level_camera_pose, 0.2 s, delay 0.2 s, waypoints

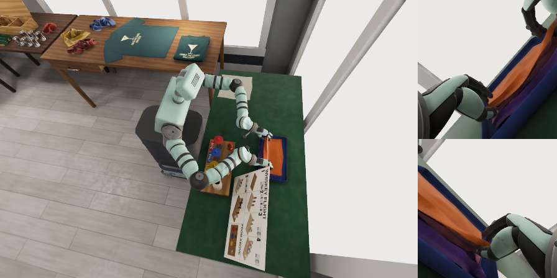R 278 1086 397, 41 90 -13, 86 -43 -27, 20, tips 13 23 104, 18 56 105, 4 56 105. L 305 1088 589, 42 90 -13, -85 44 27, 20, tips 13 -23 105, 18 -56 106, 3 -56 105. Base. Camera 1129, -5 87 49, 100 6 0
R569771349541590487586457473020t500500500i500500500m500500500 L576772397542590487415544527020t500500500i500500500m500500500 B500500500

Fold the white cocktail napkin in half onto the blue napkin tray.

R568771350537592488588461473021t499500501m500501500 L575771398538592488412540527021t500501500m500499500
